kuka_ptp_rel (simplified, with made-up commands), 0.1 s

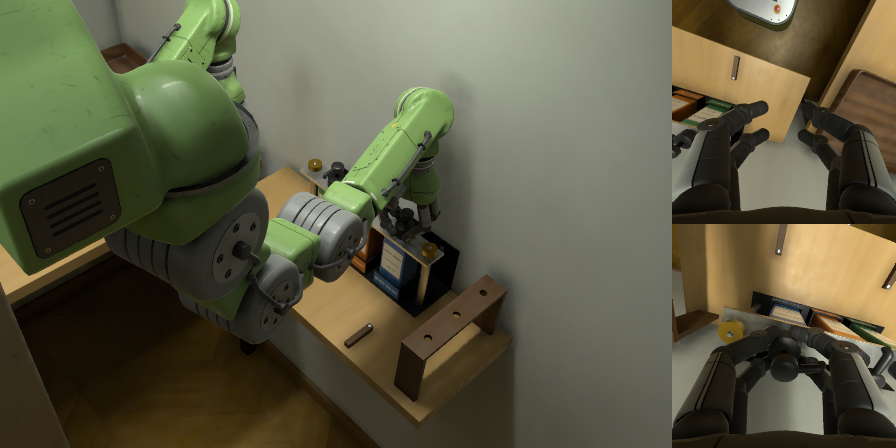R joints -15 24 34 41 137 123 46, 600 -59 161, 0 0 -100, -28 96 0, 9, tips 19 -11 146, 18 14 145, -18 13 145, -18 -12 145. L joints 13 -19 66 71 105 164 20, 453 281 228, 0 0 -100, -31 95 0, 36, tips 19 26 146, 18 -25 147, -18 -25 147, -18 25 146. Torso joints 847. Base. Camera -161 -617 1089, 51 49 -71, 73 -69 5

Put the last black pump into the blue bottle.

R: PTP_REL {A1 0.02, A2 0.80, A3 -1.81, A4 1.34, A5 -0.33, A6 0.55, A7 12.09}
R: GRIP(0.4)
L: GRIP(35.8)
